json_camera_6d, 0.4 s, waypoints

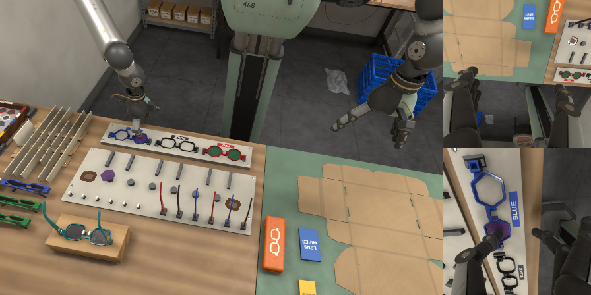R -291 -76 1022, -7 61 79, 17 -77 61, 50, tips 0 -35 145, 23 102 130, 0 33 147, -23 99 132. L 361 -39 683, -7 61 79, -98 -17 4, 126, tips 0 76 145, 23 -74 147, 0 -74 147, -23 -74 147. Base. Camera 815, 8 -61 -79
{"right": {"position": [-0.291, -0.076, 1.022], "rotation": [-0.983, -0.179, 0.048, 0.171, -0.770, 0.615], "gripper": 0.050, "thumb": [0.000, -0.035, 0.145], "index": [0.023, 0.102, 0.130], "middle": [0.000, 0.033, 0.147], "ring": [-0.023, 0.099, 0.132]}, "left": {"position": [0.361, -0.039, 0.683], "rotation": [-0.156, 0.774, -0.613, -0.985, -0.169, 0.037], "gripper": 0.126, "thumb": [0.000, 0.076, 0.145], "index": [0.023, -0.074, 0.147], "middle": [0.000, -0.074, 0.147], "ring": [-0.023, -0.074, 0.147]}, "base": [0.000, 0.000, 0.000]}

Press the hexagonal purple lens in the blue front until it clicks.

{"right": {"position": [-0.291, -0.066, 1.034], "rotation": [-0.982, -0.181, 0.049, 0.173, -0.770, 0.614], "gripper": 0.051, "thumb": [0.000, -0.034, 0.145], "index": [0.023, 0.102, 0.129], "middle": [0.000, 0.034, 0.147], "ring": [-0.023, 0.103, 0.128]}, "left": {"position": [0.361, -0.038, 0.683], "rotation": [-0.156, 0.774, -0.613, -0.985, -0.169, 0.037], "gripper": 0.126, "thumb": [0.000, 0.076, 0.145], "index": [0.023, -0.074, 0.147], "middle": [0.000, -0.074, 0.147], "ring": [-0.023, -0.074, 0.147]}, "base": [0.000, 0.000, 0.000]}
